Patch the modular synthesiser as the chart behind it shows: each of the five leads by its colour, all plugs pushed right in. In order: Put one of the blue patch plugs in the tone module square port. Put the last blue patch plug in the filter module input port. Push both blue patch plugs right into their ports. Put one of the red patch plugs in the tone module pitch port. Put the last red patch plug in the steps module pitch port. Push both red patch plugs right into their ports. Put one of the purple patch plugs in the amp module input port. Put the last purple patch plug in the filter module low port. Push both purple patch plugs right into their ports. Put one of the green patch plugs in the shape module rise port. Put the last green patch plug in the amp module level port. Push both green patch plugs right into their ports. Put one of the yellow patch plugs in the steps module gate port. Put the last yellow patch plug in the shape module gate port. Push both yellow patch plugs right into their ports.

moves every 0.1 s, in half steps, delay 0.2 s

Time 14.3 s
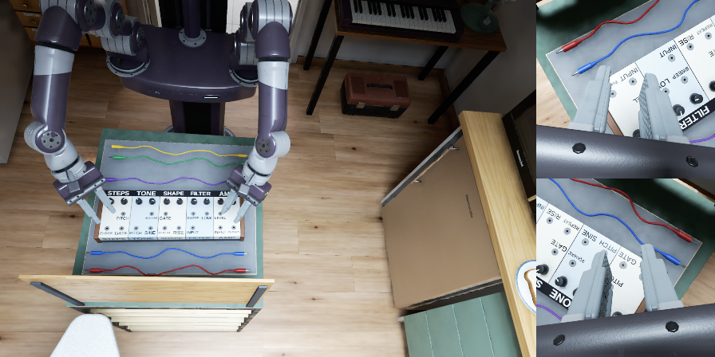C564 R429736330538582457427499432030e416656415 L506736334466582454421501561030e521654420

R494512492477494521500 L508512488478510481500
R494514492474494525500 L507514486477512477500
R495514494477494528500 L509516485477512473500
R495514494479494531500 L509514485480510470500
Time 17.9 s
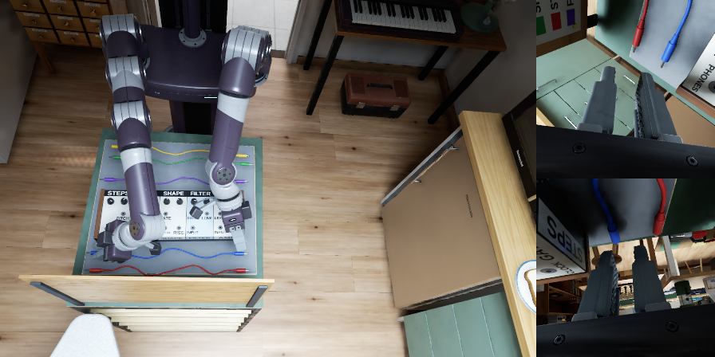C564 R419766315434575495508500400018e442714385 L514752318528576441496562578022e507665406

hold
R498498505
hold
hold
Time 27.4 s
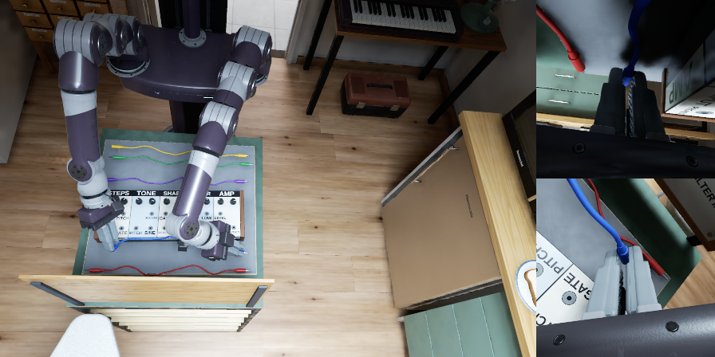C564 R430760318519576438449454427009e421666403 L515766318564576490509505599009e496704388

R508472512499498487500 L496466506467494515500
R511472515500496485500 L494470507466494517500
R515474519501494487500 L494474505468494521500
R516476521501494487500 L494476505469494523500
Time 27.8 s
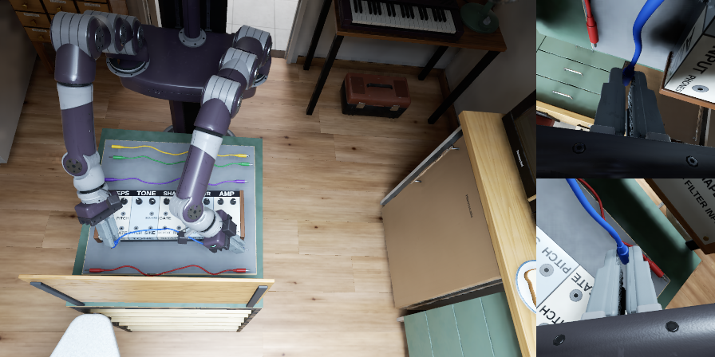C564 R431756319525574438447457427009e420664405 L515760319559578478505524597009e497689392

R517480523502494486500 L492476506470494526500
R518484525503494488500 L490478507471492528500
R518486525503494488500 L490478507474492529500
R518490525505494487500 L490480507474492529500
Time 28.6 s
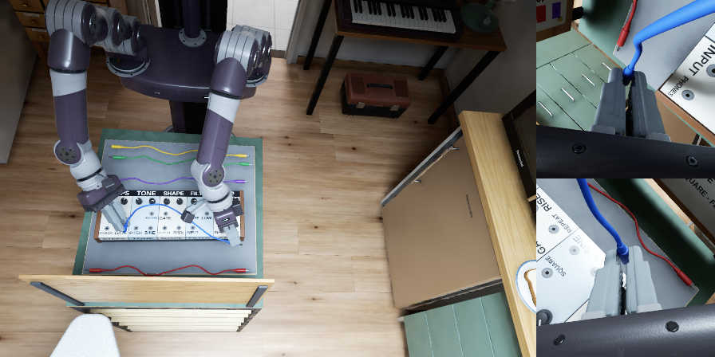C564 R439750329544570444446471421009e418659410 L509751321529581448477558578009e504665406

R518498525508494488500 L483486510483492536500
R518498525509494490500 L481486511486492537500
R518498525509494490500 L480488513488492536500
R518498525509494490500 L478490514488490538500
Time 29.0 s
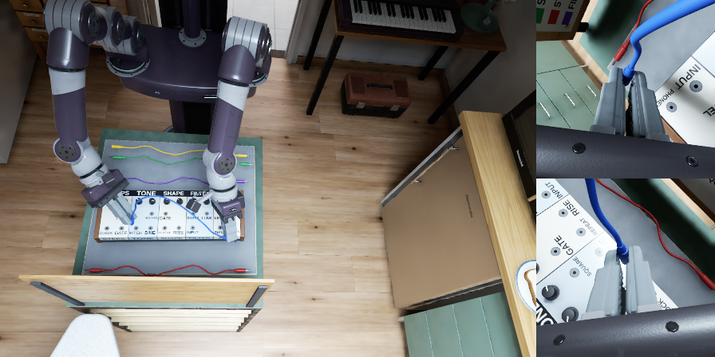C564 R442750333551569449447479418009e417659410 L506749322514579441460559570009e507661410

R517500523509494490500 L476494515491492539500
R517500523509494490500 L473496514493492538500
R515498524509494490500 L473498514497494537500
R515498524509494490500 L474498516497494537500
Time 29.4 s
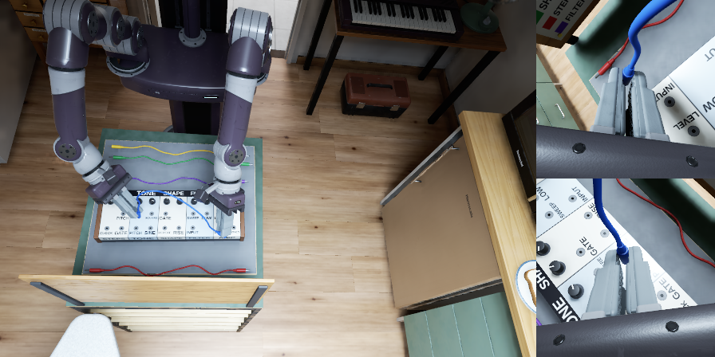C564 R446749337558568456449488415009e417659410 L501747325496576436441550563008e510657414

R516498521508492492500 L472500517499494538500
R516500521508494492500 L469500518502494539500
R513504518506496495500 L466500522506496537500
R508508514505496496500 L463498521506498537500
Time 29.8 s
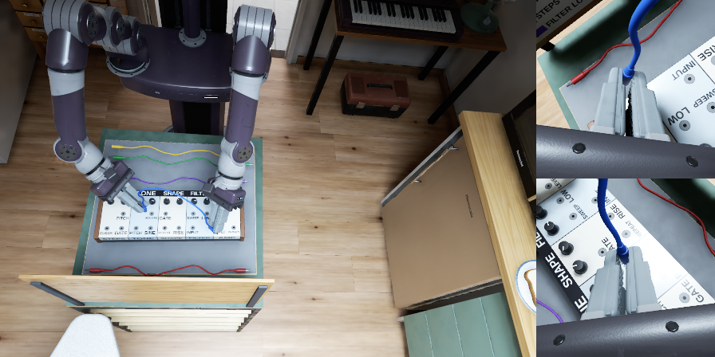C564 R449749342565566462453496412009e417659410 L495747327479572434427533559008e512656415

R506512508 L460502522507498534500
R502514504 L458504523508500532500
R501510502 L461508522506502524500
R499506503 L471514517505504515500
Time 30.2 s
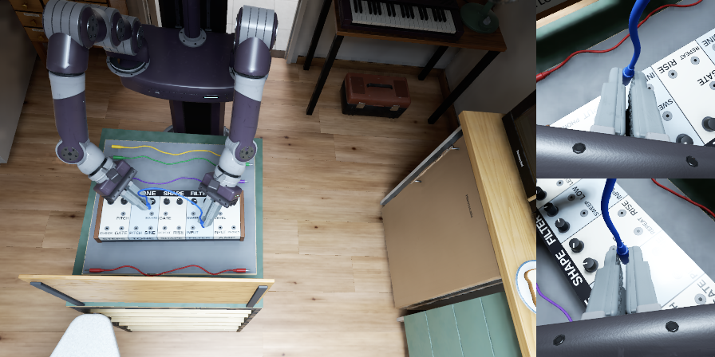C564 R451752344567566466454500411009e417661408 L486747332460567437420507559008e513656414

L481514511503502507500
R501500502 L492512506502502504500
hold
hold
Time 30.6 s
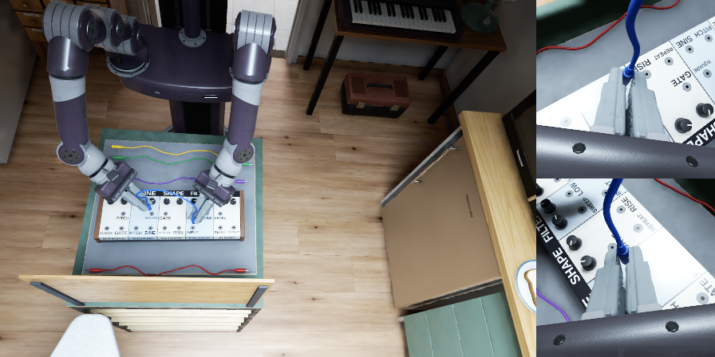C564 R450753344567566466454500411009e416661408 L482750334454566440420500561008e512658412

hold
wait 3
L498500501
hold
hold
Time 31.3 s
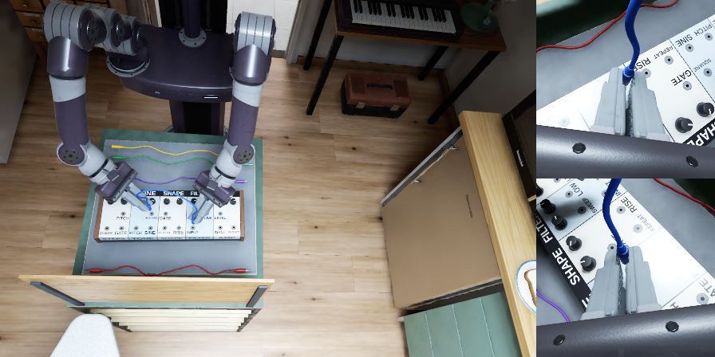C564 R451753344567566466454500411009e416661408 L482750334454566440421500561008e513658412

hold
R499504503 L501502502
R499510503497500499500 L498508501
R499516503497500497500 L497514499
R499520503 L497518499501500502500
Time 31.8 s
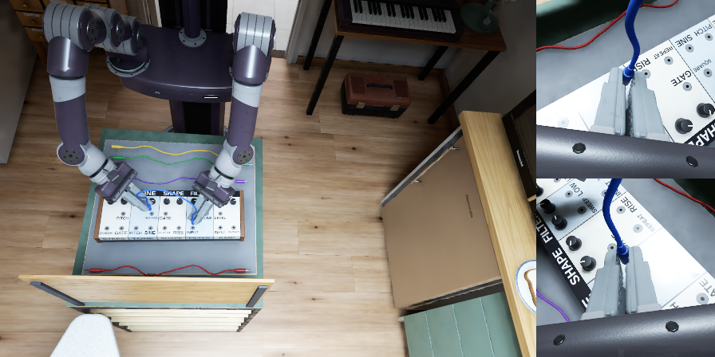C564 R450754344567566466454500411009e416662407 L482751334454566440421500561008e512659411

R501520502 L498518501
R501518502498500501500 L499518503
R502516504 L502518504
R502516504 L502518504
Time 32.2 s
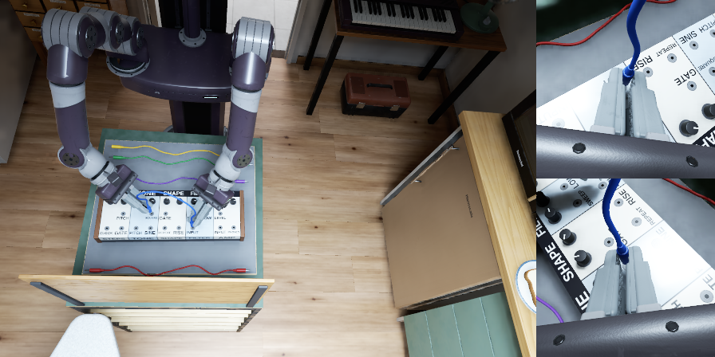C564 R450758344568564465454500411009e416664405 L481754333453566441421499561008e512661409

R501516502 L501514502
R500514500 L499512503
L499510503
hold
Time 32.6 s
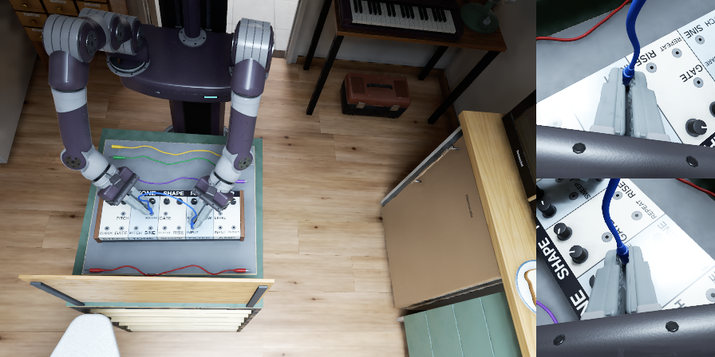C564 R451761344568564464454499411009e416666403 L481758334453565440421499561009e512663407

hold
R499502503 L499504503
R499502503501500502510 L500500504502500499510
R499502503501500502506 L500500504502500499506
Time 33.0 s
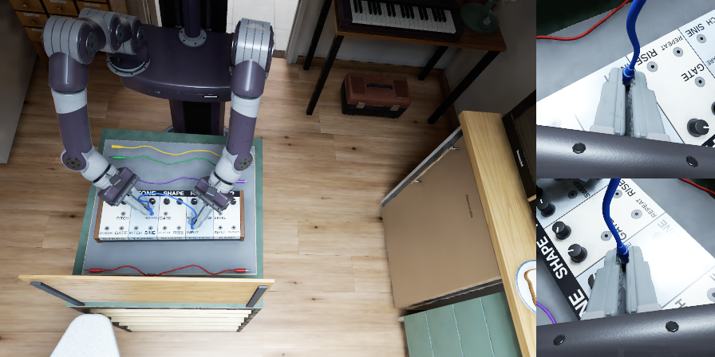C564 R450762344568564464454499411009e415667403 L481758334453565440420499561009e512664407

hold
R502498504
R502496504501500502500 L501494502502500499500
R503486503508500514500 L498486501508502494500
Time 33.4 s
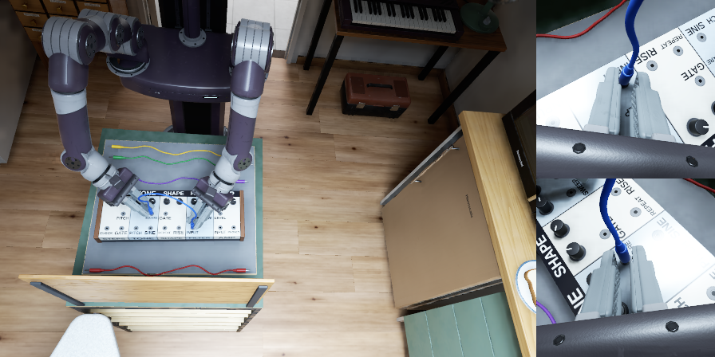C564 R450762344568564464454499411015e415667403 L481758334453565440421499561015e512663407

R505476502517500528500 L497476499516502486500
R505472502520502535500 L499472498519502483500
R503478501518502536500 L500476496517500484500
R502484499515502528500 L501488497510500489500
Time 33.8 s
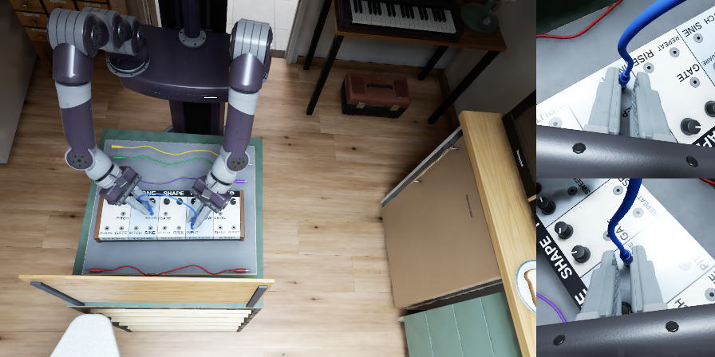C564 R451759344557577471454500411015e420662407 L481755333458574448421499562015e511660410

R500490500510502517500
R501496502506500508500
R499496503502500504500 L499498503
hold
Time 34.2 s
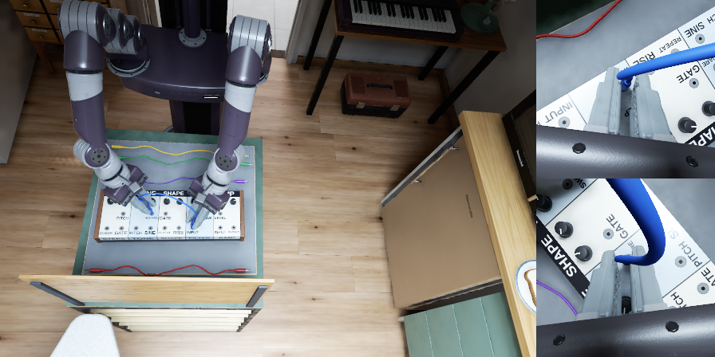C564 R451756344545586476453500412015e424660409 L481753333462579451421500562015e510660410

R502498504500500500485 L499498503500500500485
hold
R501500502
hold
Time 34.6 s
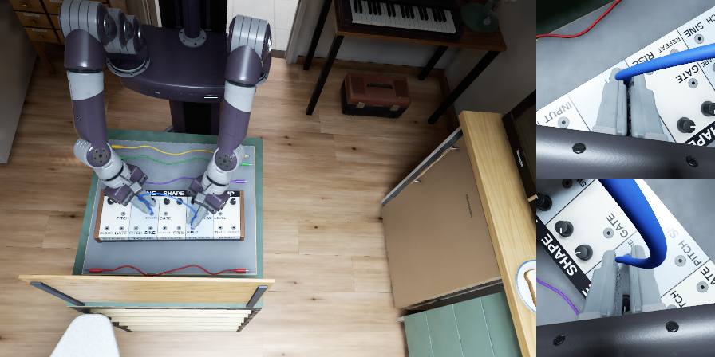C564 R451756344544587477454500411006e424659409 L481753333462579451421500562005e510660410

L501500502
L501510502
L502520504
L502526504
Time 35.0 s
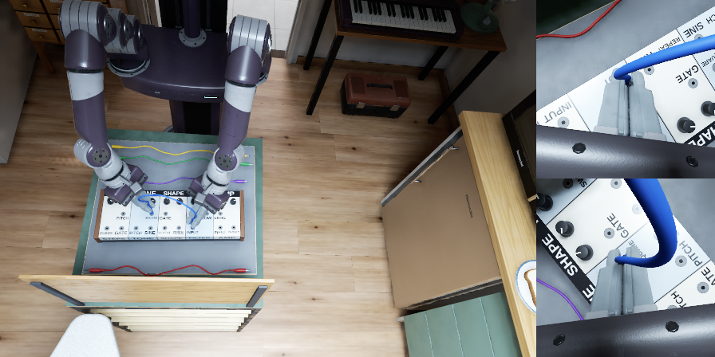C564 R451756344544587477454500411005e424660409 L481753333462579451421500562005e510660410

L502530504
hold
hold
R501510502
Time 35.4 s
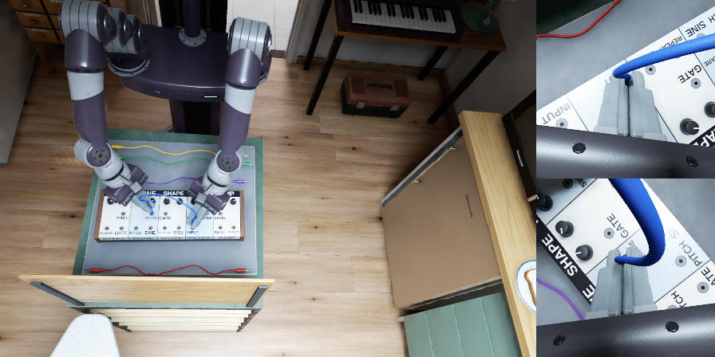C564 R451756344544587477453500411005e424660409 L481755333461577450421500562005e510661409

R501520502
R498528501 L502514504
R500532500 L502506504
R502526504
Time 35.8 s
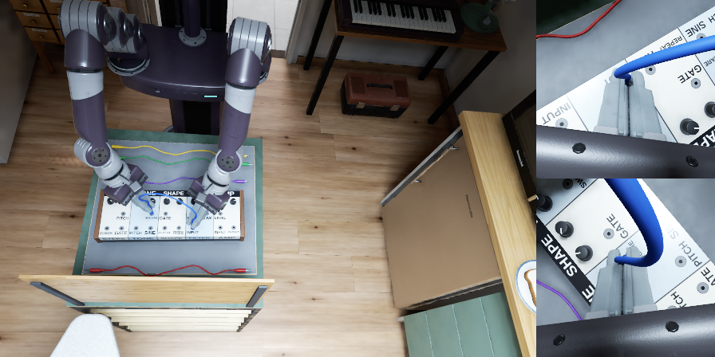C564 R451757344545586475453499412005e424660408 L481755333461577450421500562005e510661409

L501504502
hold
hold
hold
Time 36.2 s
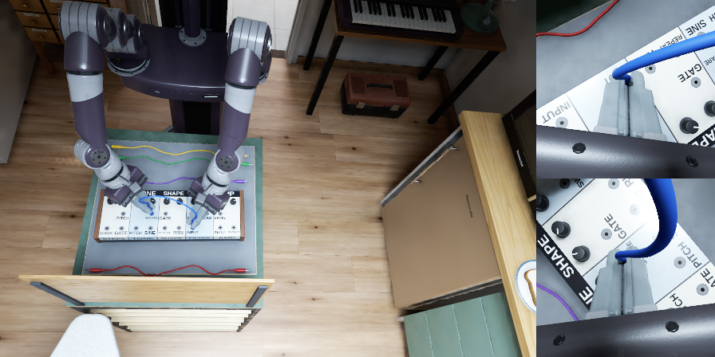C564 R451757343545586475454499411005e424661408 L481755333462578451421500562005e510661409

hold
R500512504 L501502502
R500502504 L501500502
R500500504 L502498504
R500500504501500502512 L502498504500500500511
hold
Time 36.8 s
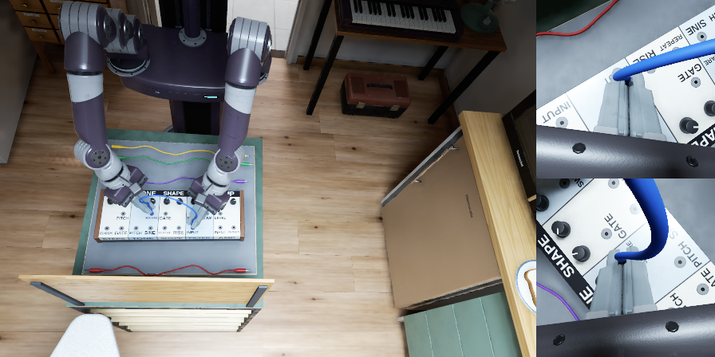C564 R451757343545586476453500411005e424660408 L481755333462578451421500562005e510660409

hold
hold
hold
hold
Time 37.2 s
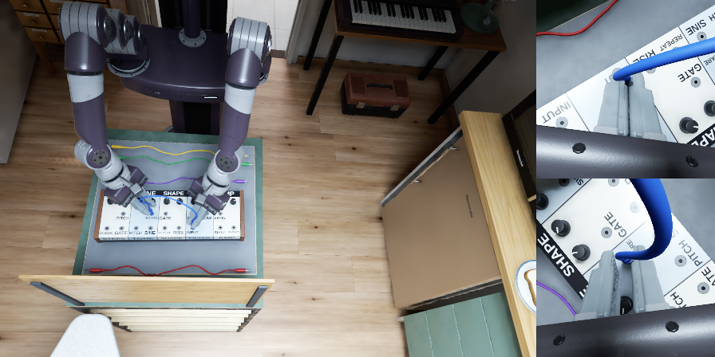C564 R451758344544587477453500412017e424660409 L481755333461578451421500562005e510660410

hold
hold
R498498501
R495490504 L502492505
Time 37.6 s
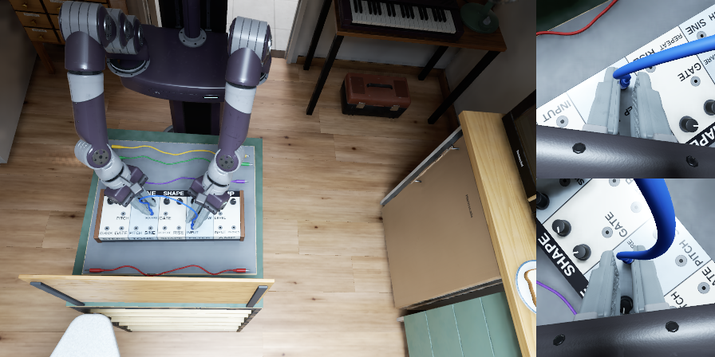C564 R451757344544587477453500411017e424660409 L481755333462578451421500562016e510660410

R492482506 L508484512
R485466511 L513470520
R478454514 L519458527499500498500
R474444516494498501500 L519450529496502495500
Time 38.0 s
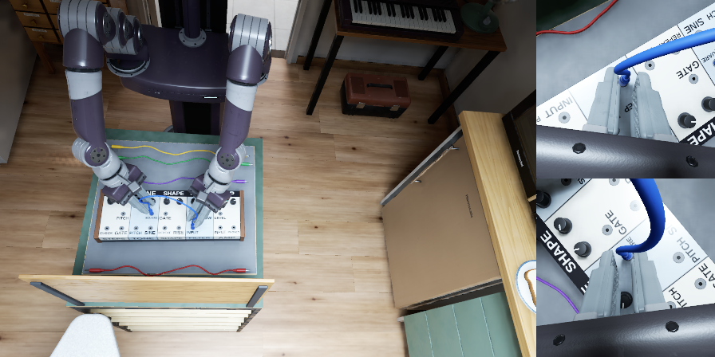C564 R450755344544587477454500411017e424659410 L482753334462578451421500562016e510659411

R477442512488498503500 L519448527492504492500
R484444507480496504500 L514450518487508486500
R490448502473494508500 L511454510482512480500
R495452498467492510500 L506460504478514475500
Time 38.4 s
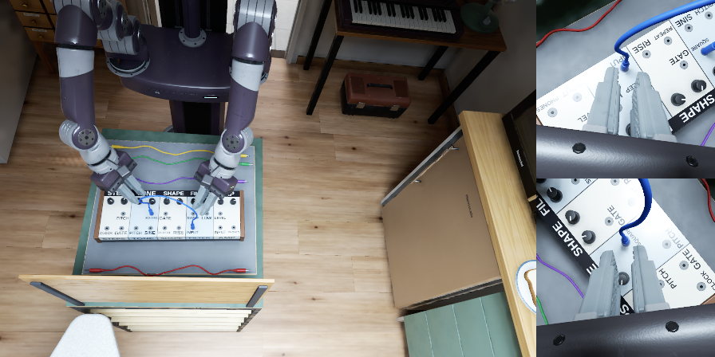C564 R445744347543586472454494411017e421653417 L486742340464578449423506563016e512652420

R496454495466492513505 L503460501475514474500
R494456492465494515500 L502460499476514471500
R492458488464494518500 L504460498478514470506
R489466481468496521500 L505460496477514469500
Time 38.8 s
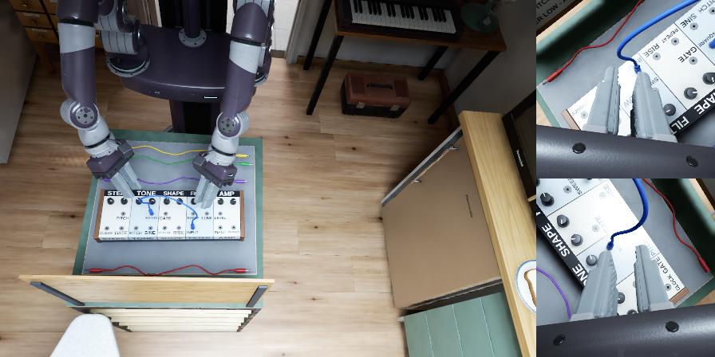C564 R443733345538580453462467414022e422646429 L487733340473574438434533567016e511647429

R486474473471496524500 L506460493477514469500
R480484465473498527500 L509462491480512470500
R476490460475498528500 L510466489482510469500
R474496457479498531500 L514472483485508465500
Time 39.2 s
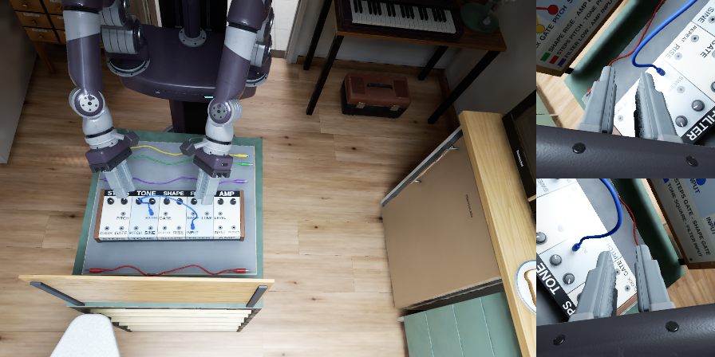C564 R440728340526573437472443422022e423645433 L488725338483568429450556566022e510645434

R475496454480500533500 L518480477488506464500
R477496458484502533500 L522488475492504467500
R479496463487502530500 L520494476495504469500
R480496465489500529500e509520481 L522496475495504469500
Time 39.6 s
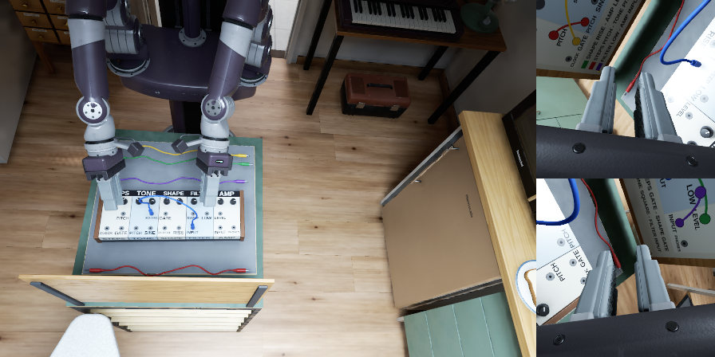C564 R435727331510569428488429430022e425647429 L492721334496564423469572562022e509645434

R477496462492502532500e511522475 L525496472498502466500
R475498459495504537500e512522468 L526496469499502463500
R475498454497504538500e516522462 L527498466501502462500
R474498452499504538500 L527500468503502462500
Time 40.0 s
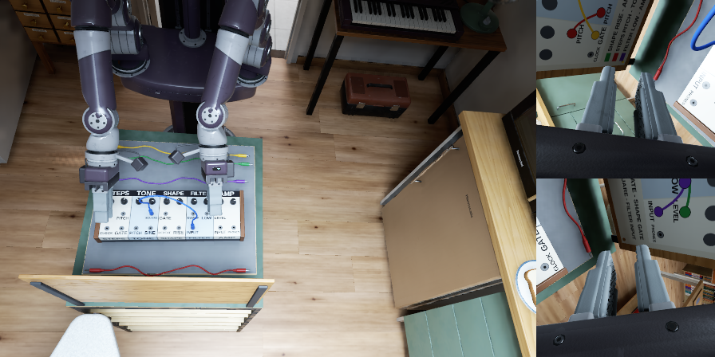C564 R430727322494566425505425434022e427651424 L496720327510562422489579561022e507648429

R472500451504504538500 L529498467504500461500
R470506452508506538500 L527498468507500462500
R473516453514506536500 L527498466510498463500
R477526458517506529500 L528498465512498464500
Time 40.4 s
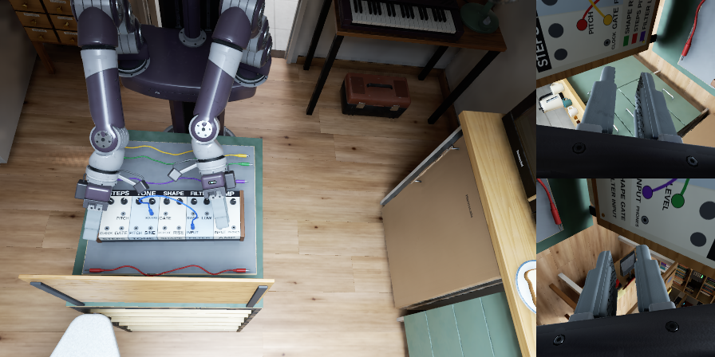C564 R424728313477564427521430432022e429655417 L502720321524559423508578563022e505651424

R481536467519504522500 L530498465515498465500
R486540478514502518500 L528502465518498468500
R492532488509502511500 L526510469521500469500
R498522495 L524518474523500472500
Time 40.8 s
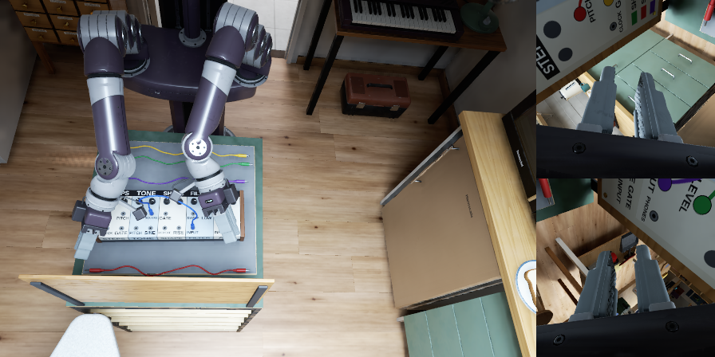C564 R420734305462567436531444423022e432664406 L508721313540558430526566570022e502657415

L520528480526502475500
R499502503500500500500 L515536485530502478500
R499498503 L510542489533504481500
L509546491537506484500
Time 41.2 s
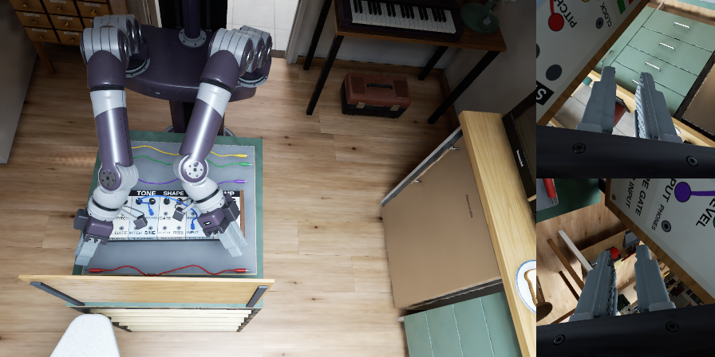C564 R419738304459568439532448421022e433669402 L513727306553562442538543582022e499669403

L508552492537506486500
L506558495536506488500
L505564496533508492500
L505570496528508494500
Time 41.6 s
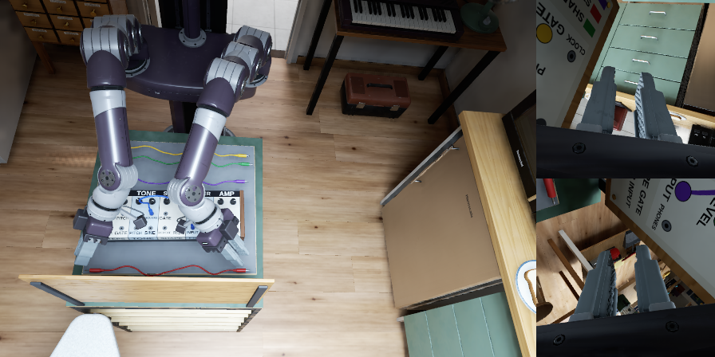C564 R419738304459568439532448421022e433669402 L514736304558568456544519588022e498680396

L505578498520504496500
L506582499512502497500
L504574500
L503560501
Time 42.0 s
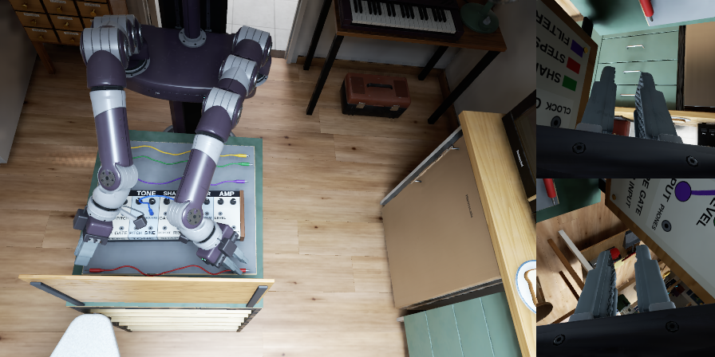C564 R419739304459568439532448421022e433669402 L515752303560573467548501588022e497697389

L502540504
L502520504
hold
hold
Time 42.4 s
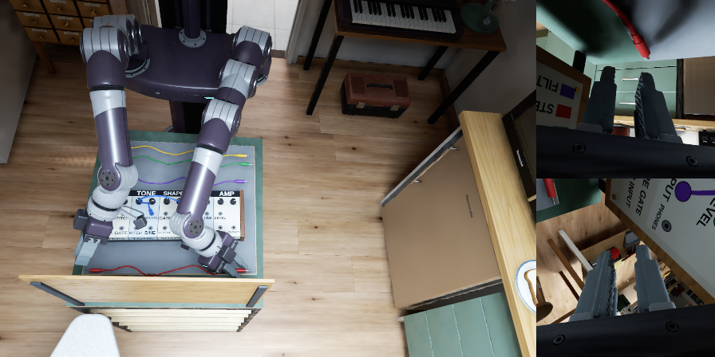C564 R419738304459568439532448421022e433669402 L516764303560573467548500588022e497705387

hold
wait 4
L503504507
L507510510
L509518511
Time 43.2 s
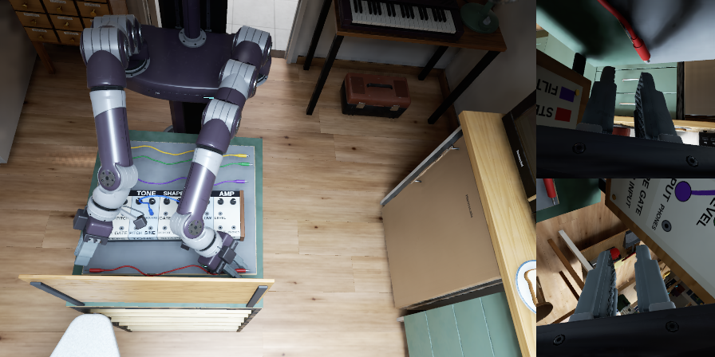C564 R419739304459568439532448421022e433669402 L516764303560573467548500588022e497705387

L509524511
L507526510
L502522505
L500516504
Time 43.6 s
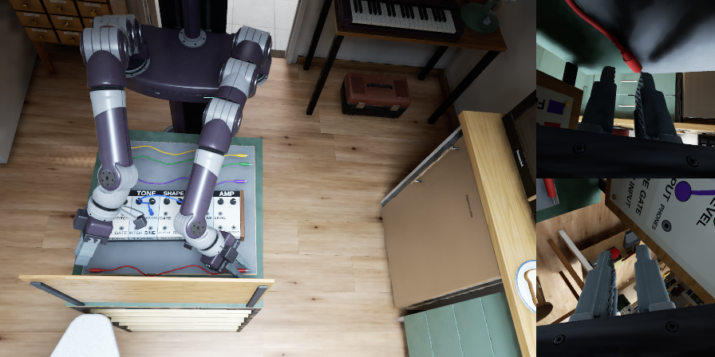C564 R419738304459568439532448421022e433669402 L517769304560573467548500588022e498704387

L500510504
L500506504
hold
hold
